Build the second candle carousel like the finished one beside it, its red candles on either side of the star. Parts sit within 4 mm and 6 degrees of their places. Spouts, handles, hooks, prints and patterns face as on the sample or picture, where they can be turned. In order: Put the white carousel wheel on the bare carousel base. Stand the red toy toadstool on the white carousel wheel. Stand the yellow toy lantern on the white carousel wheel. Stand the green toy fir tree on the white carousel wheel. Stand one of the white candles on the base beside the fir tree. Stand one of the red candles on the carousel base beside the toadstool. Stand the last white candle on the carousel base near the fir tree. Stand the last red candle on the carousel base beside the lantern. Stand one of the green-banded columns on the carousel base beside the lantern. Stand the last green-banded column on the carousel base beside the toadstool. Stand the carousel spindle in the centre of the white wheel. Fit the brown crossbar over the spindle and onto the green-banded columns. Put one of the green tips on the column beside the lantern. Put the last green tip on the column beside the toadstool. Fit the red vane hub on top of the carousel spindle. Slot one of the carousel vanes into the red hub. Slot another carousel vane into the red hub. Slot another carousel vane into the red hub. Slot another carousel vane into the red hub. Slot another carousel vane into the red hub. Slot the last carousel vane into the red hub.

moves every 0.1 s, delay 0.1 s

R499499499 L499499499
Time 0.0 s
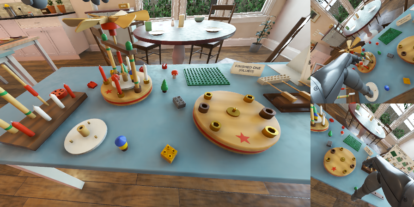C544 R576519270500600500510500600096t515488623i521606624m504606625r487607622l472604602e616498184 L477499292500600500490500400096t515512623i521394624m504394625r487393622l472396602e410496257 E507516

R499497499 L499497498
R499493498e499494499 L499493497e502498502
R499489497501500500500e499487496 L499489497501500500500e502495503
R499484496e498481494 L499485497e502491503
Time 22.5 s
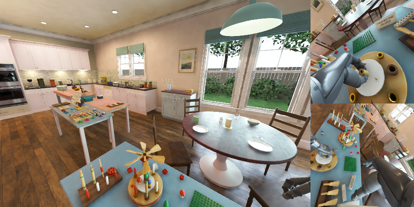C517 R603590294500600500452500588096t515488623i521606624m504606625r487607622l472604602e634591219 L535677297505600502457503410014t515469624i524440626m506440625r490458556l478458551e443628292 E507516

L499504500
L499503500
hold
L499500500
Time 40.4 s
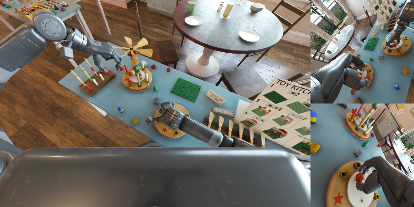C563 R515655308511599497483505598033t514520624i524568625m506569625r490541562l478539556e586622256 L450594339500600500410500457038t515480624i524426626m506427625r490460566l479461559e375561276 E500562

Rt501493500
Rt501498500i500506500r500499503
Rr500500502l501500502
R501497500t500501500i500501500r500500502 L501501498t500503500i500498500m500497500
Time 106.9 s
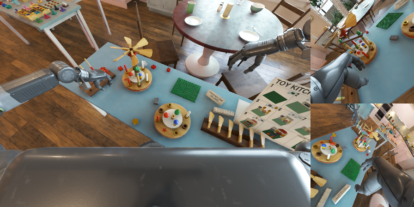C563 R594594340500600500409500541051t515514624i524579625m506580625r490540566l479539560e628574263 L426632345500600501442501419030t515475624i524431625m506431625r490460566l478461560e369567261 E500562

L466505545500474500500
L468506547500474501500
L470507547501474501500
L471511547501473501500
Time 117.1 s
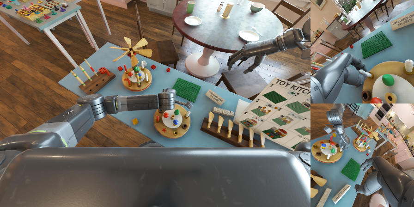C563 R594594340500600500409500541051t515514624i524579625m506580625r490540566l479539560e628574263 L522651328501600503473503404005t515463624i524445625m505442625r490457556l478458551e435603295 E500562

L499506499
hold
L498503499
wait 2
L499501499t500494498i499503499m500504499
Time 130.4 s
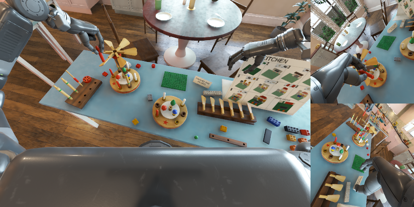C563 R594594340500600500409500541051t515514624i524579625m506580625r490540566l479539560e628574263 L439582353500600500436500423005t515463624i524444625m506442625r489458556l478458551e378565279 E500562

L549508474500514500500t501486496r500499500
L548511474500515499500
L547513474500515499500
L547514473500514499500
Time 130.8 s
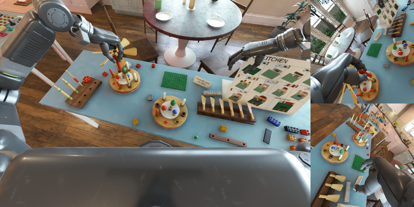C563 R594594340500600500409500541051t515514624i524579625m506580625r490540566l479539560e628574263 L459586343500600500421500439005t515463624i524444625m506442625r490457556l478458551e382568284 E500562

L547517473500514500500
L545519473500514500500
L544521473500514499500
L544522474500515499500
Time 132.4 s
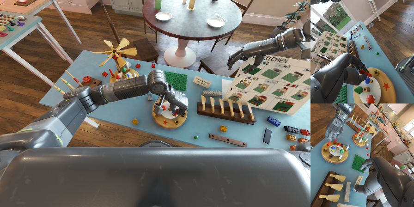C563 R594594340500600500409500541051t515514624i524579625m506580625r490540566l479539560e628574263 L528633303500600500401500517005t515463624i524444625m506442625r490457556l478458551e427596299 E500562

L509529492500508500500
L503519497500504499500
L500511499500502499500
L499505499
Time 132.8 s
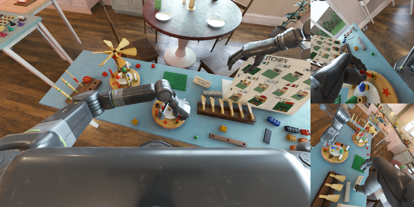C563 R594594340500600500409500541051t515514624i524579625m506580625r490540566l479539560e628574263 L532645300500600500404501527005t515463624i524444625m506442625r490457556l478458551e433600297 E500562

hold
L500500499
hold
hold
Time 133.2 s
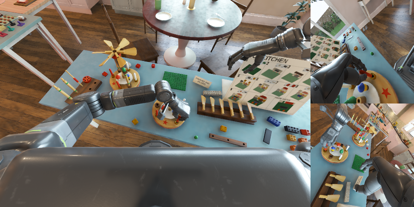C563 R594594340500600500409500541051t515514624i524579625m506580625r490540566l479539560e628574263 L532646300501600500404501527005t515463624i524444625m506442625r490457556l478458551e433601296 E500562

hold
hold
L498499500
hold
L498499500
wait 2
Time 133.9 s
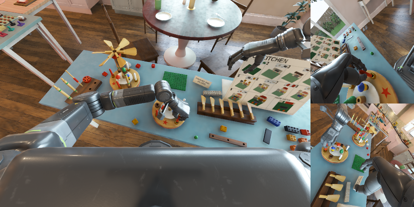C563 R594594340500600500409500541051t515514624i524579625m506580625r490540566l479539560e628574263 L532646300501600500404501527005t515463624i524444625m506442625r490457556l478458551e433601296 E500562

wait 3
L499499499
hold
hold
L499501498500500499500
L498503498500500498500
L498503498
L498503499
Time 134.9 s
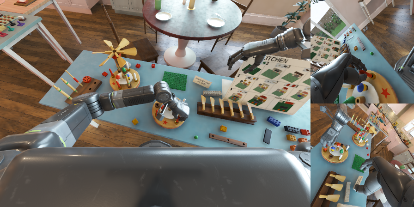C563 R594594340500600500409500541051t515514624i524579625m506580625r490540566l479539560e628574263 L532647300502600500404502527005t515463624i524444625m506442625r490457556l478458551e432601295 E500562

L499503499
L499504499
L499503499
L499503499
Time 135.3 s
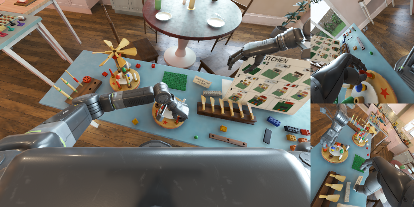C563 R594594340500600500409500541051t515514624i524579625m506580625r490540566l479539560e628574263 L532649300502600500404502527005t515463624i524444625m506442625r490457556l478458551e432602295 E500562

L498503500
L498505500
L498505499
L498505499
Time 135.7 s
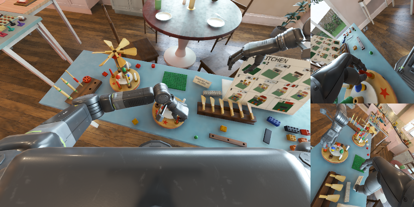C563 R594594340500600500409500541051t515514624i524579625m506580625r490540566l479539560e628574263 L532650300503600500404503527005t515463624i524444625m506442625r490457556l478458551e432602295 E500562

hold
L498504500
hold
hold
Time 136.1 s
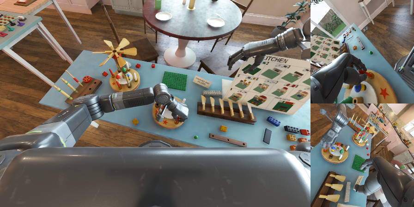C563 R594594340500600500409500541051t515514624i524579625m506580625r490540566l479539560e628574263 L532650300503600500404503527005t515463624i524444625m506442625r490457556l478458551e432603294 E500562

hold
L497505499t502480492i498511496m500510496
L496507499t502478491i497512495m500511495
L496509499i497512495
L496510500
L496510500
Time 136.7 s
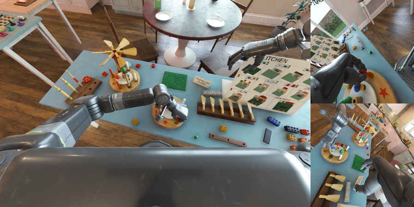C563 R594594340500600500409500541051t515514624i524579625m506580625r490540566l479539560e628574263 L531651300503600500404503527005t515463624i523444625m507442625r490457556l478458551e431603294 E500562

L496510499
L496510499
L496512499
L495514500
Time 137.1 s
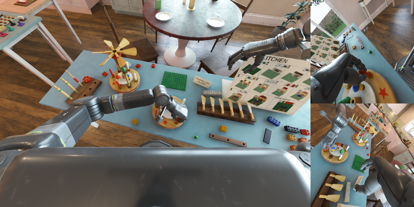C563 R594594340500600500409500541051t515514624i524579625m506580625r490540566l479539560e628574263 L531652300504600500404504527005t514463624i523445625m507442625r490457556l478458551e431604293 E500562

L495516500
hold
hold
hold
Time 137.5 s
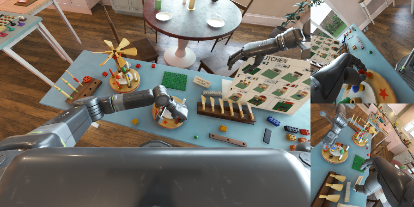C563 R594594340500600501409500541051t515514624i524579625m506580625r490540566l479539560e628574264 L532653300505600500404504527004t514462624i523445625m507442625r490457556l478458551e432604294 E500562

L498508500
L501501500t503483494i499508497m499509496
L501500500t501494498i500503499m500503499
L500500500t500501500i500499500m500499500
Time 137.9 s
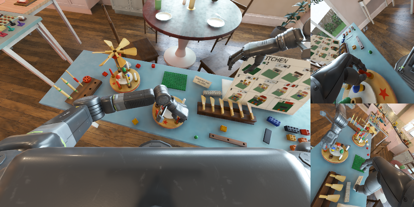C563 R594594340500600500409500541051t515514624i524579625m506580625r490540566l479539560e628574263 L532652300503600500404503527005t514463624i524445625m507442625r490457556l478458551e432604294 E500562

Li499499500
Lt500501500i499498500m500498500
Lt500502500i499498500m500497500
Lt500506500i500494500m500494500r500501501l500501501
Lt501511500i500487500m500489500r500500503
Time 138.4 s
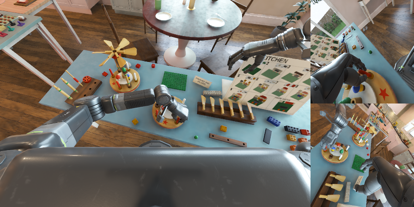C563 R594594340500600500409500541051t515514624i524579625m506580625r490540566l479539560e628574263 L532652300502600500404502527011t514466624i523442625m507439625r490457556l478458551e433604294 E500562

Lt501509500m500493500r500501504l501502505
Lt501505500i500494500r500501503l501501504
Lr500502506
L500497499i500501500m499500500l501501503
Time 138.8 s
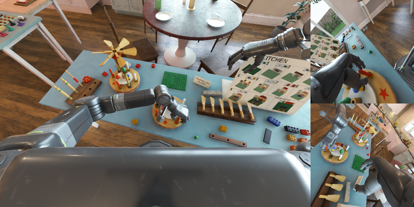C563 R594594340500600500409500541051t515514624i524579625m506580625r490540566l479539560e628574263 L532653300502600500404502527030t515475624i523430625m507430625r490458560l478460555e432604294 E500562

L499488499r500501504
L499478499r500500502l501501502
L499473499l500500502
L501474499r500500501
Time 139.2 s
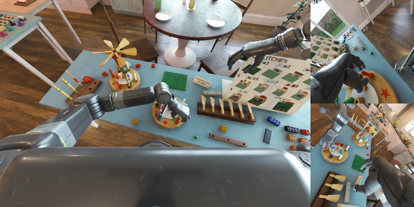C563 R594594340500600500409500541051t515514624i524579625m506580625r490540566l479539560e628574263 L532647300502600500404502527030t515476624i523431625m506430625r490460565l479462558e432602295 E500562

L507482497
L514492495
L513500495
L508504496
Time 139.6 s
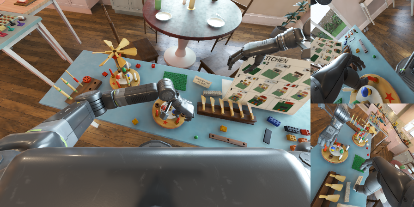C563 R594594340500600500409500541051t515514624i524579625m506580625r490540566l479539560e628574263 L536641299502600500404502527030t515476624i523431625m506430625r490460566l478461559e435600297 E500562

L503506498
L499507499
L497508499
L497509499
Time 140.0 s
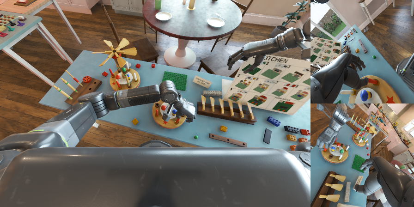C563 R594594340500600500409500541051t515514624i524579625m506580625r490540566l479539560e628574263 L538644298502600500404502527030t515475624i523431625m506430625r490460566l478461559e437601296 E500562

L497512500
L497514500
L497514500t500503501
L497513500t501505502
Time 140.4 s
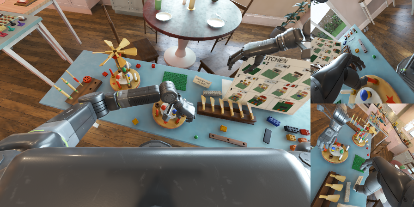C563 R594594340500600501409500541051t515514624i524579625m506580625r490540566l479539560e628574264 L538644299502600501404502527027t515472623i523431625m506430625r490460566l478461559e438601297 E500562

L498508500
L500503499t501506503
L500499499t501507503
L500496500t501506502
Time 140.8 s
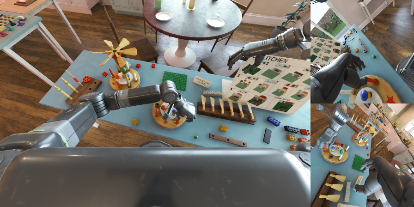C563 R594594340500600500409500541051t515514624i524579625m506580625r490540566l479539560e628574263 L538643298502600500404501527029t515474624i523431625m506430625r490460566l478461559e438601297 E500562

L499496500
hold
Lt499498499
Lt499497499
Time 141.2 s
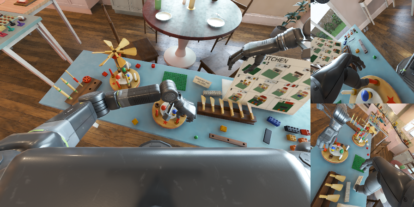C563 R594594340500600500409500541051t515514624i524579625m506580625r490540566l479539560e628574263 L538643298502600500404502527034t516479626i523431625m506430625r490460566l478461559e438601297 E500562

hold
hold
L498487500500496500500t500500499i500499500m500499500
L495474501500490500500
L487461507500483500500t500501500
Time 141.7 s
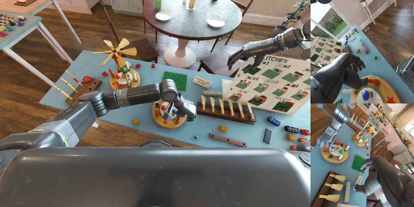C563 R594594340500600500409500541051t515514624i524579625m506580625r490540566l479539560e628574263 L538639299502600500403502523031t515476624i523430625m506430625r490460566l478461559e437601297 E500562

L478456513500478500500
L470457519500475500500
L464462522500474500500
L459467525500474501500
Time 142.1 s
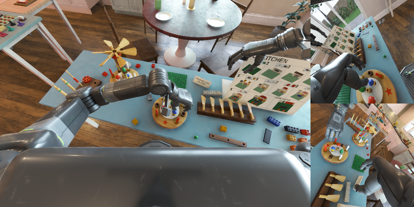C563 R594594340500600500409500541051t515514624i524579625m506580625r490540566l479539560e628574263 L528622305502600501400502491033t515477624i523430625m506429625r490460566l478461559e429596299 E500562

L457471526500474501500
L455475526500475500500
L453477526500475500500
L452480525500475501500
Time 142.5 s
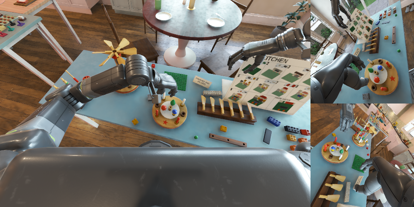C563 R594594340500600500409500541051t515514624i524579625m506580625r490540566l479539560e628574263 L510611316502600501411502455033t515477624i523430625m506429625r490460566l478461559e416592297 E500562

L451482525500475501500
L449484525500476500500e467486488
L449486523500476500500e469485487
L448487521500476501500
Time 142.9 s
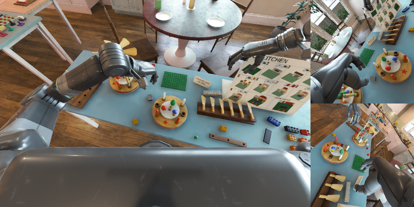C563 R594594340500600500409500541051t515514624i524579625m506580625r490540566l479539560e628574263 L489604327501600502432502427033t515477624i523430625m506429625r490460566l478461559e402587293 E500562

L446488521500476501500
L446490520500476500500
L445491518500476500500
L443492516499476500500
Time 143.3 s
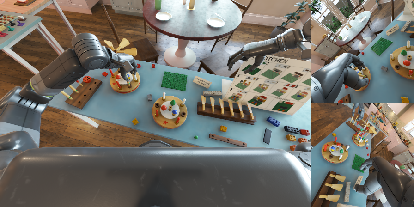C563 R594594340500600500409500541051t515514624i524579625m506580625r490540566l479539560e628574263 L467599336501600502462502408033t515477624i523430625m506429625r490460566l478461559e391582286 E500562

L444493514500477500500
L443495513500477500500
L443496511500477501500
L443497510500477501500
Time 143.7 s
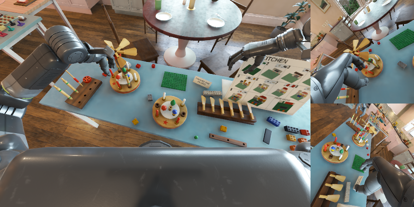C563 R594594340500600500409500541051t515514624i524579625m506580625r490540566l479539560e628574263 L444597342501600501495501400033t515477624i523430625m506429625r490460566l478461559e381578277 E500562

L443498509500477500500
L443499507500478500500e484486479
L442500505500478500500
L442502503500478500500
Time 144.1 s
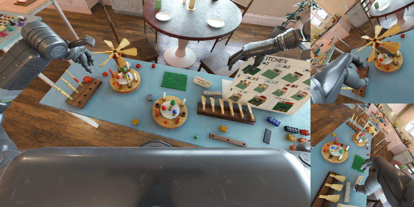C563 R594594340500600500409500541051t515514624i524579625m506580625r490540566l479539560e628574263 L420597345500600501528501404033t515477624i523430625m506429625r490460566l478461559e374573268 E500562

L442504502500478500500
L442505501500478500500
L442507500500478500500
L443509498500478501500
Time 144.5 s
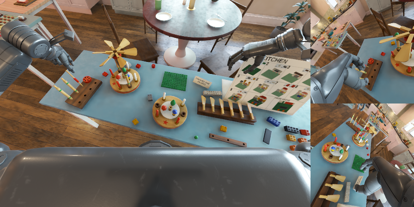C563 R594594340500600500409500541051t515514624i524579625m506580625r490540566l479539560e628574263 L395599346500600501557500418033t515477624i523430625m506429625r490460566l478461559e369568260 E500562

L443511497500478501500
L445515496500479500500
L446518496500480500500
L449524495500480500500
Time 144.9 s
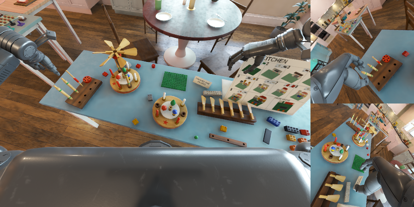C563 R594594340500600500409500541051t515514624i524579625m506580625r490540566l479539560e629574263 L372605345500600500579500439033t515477624i523430625m506429625r490460566l478461559e367566254 E500562

L452529495500479500500e501504501
L463533496500481501500e503508504
L475534497500484501500
L488530499500489500500
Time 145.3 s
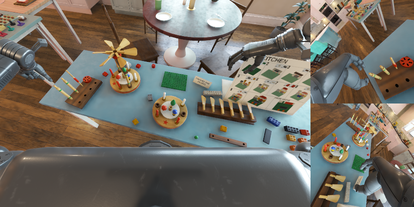C563 R594594340500600500409500541051t515514624i524579625m506580625r490540566l479539560e629574263 L354617343500600500593500464033t515477624i523430625m506429625r490460566l478461559e367568254 E500562

L495522499500493500500
L500512499
L501505499
L501501500
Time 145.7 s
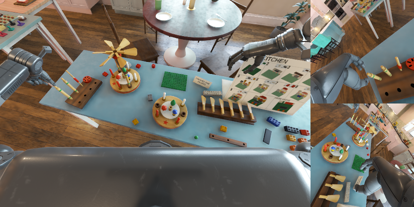C563 R594594340500600500409500541051t515514624i524579625m506580625r490540566l479539560e629574263 L351626342500600500596500472033t515477624i523430625m506429625r490460566l478461559e369572256 E500562

L500500500
hold
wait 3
L501499499
L502499499
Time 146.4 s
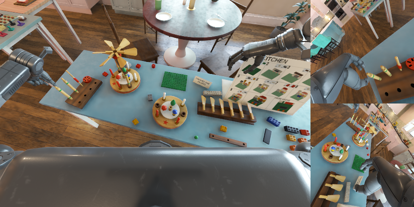C563 R594594340500600500409500541051t515514624i524579625m506580625r490540566l479539560e629574263 L351626343500600500596500472033t515477624i523430625m506429625r490460566l478461559e369572256 E500562

hold
hold
hold
L501508500
L501517500
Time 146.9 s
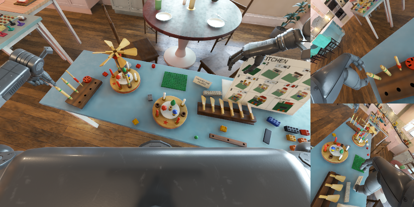C563 R594594340500600500409500541051t515514624i524579625m506580625r490540566l479539560e629574263 L352626342500600500596500472033t515477624i523430625m506429625r490460566l478461559e369572256 E500562

L502523500
L500522500
L500522500
L500520499t500497500i500502500m500503500
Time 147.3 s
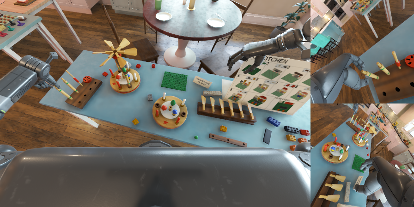C563 R594594340500600500409500541051t515514624i524579625m506580625r490540566l479539560e629574263 L352635343500600500596500472033t515477624i523430625m506429625r490460566l478461559e371576257 E500562

L500513499t500494500i500504500m500505500
L500506499m500505500
L501502500t500495500i500504500m500505500
Lt500496500i500504500m500505500
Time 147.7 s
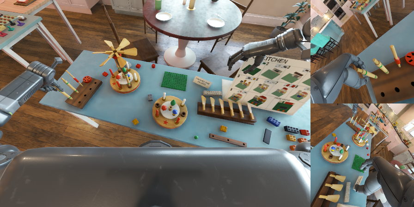C563 R594594340500600500409500541051t515514624i524579625m506580625r490540566l479539560e629574263 L352641343500600500596500472024t515472624i523433625m506434625r490460566l478461559e372578257 E500562

Lt500496500i500504500m500505500
Lt500496500i500504500m500505500
Lt500495500i500504500m500505500
Lt500495500i500504500m500505500
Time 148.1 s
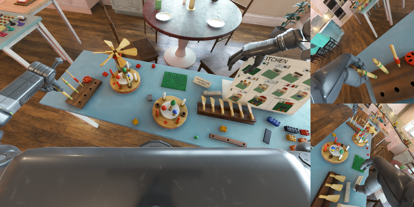C563 R594594340500600500409500541051t515514624i524579625m506580625r490540566l479539560e629574263 L352641343500600500596500472014t515467625i523438625m506440625r490460566l478461559e372578257 E500562

Lt500500499i500505500m500501500
L500499499t500496499i500501500m500502499
L500497499t501490497i499502499m500504498r500500498l500499499
L500488499t501487496i499503498m500505497r500500497l501500497
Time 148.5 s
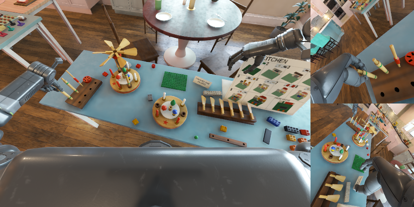C563 R594594340500600500409500541051t515514624i524579625m506580625r490540566l479539560e629574263 L352641343500600500596500472011t515467625i524441626m506442626r490460566l478461559e372578257 E500562

L501475499500501500500r500500497l501499497
L509462499500509500500i499506498m500506498r500500497
L519455498500518500500m500506498r500500497l501499498
L532456497500523500500r500500497l500500498
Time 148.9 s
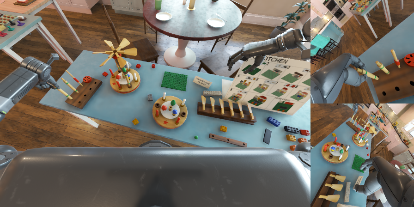C563 R594594340500600500409500541051t515514624i524579625m506580625r490540566l479539560e629574263 L353632342500600500595500467008t515464624i524440625m506442625r490460563l479460556e370574255 E500562

L542463496500525500500t501488497i499507498m499507497r500500497l500500498
L549471496500525500500t501486496r500499497l500500498e493481490
L552475496500525500500i499507498l500499498e495484493
L553479496499524499500t501486495r500499498l500499498
